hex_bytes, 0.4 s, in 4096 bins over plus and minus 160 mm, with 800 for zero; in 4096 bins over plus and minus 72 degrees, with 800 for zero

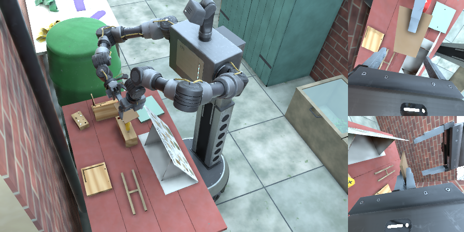R -203 1231 1134, 54 30 -78, 7 -94 -32, 4. L -161 1198 1069, -15 97 21, 81 0 58, 101. Base. Camera 1576, 3 75 66, 100 -4 0

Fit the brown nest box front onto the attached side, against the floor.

7E07F539F93A73CB70FD680080080080080080015A800800800
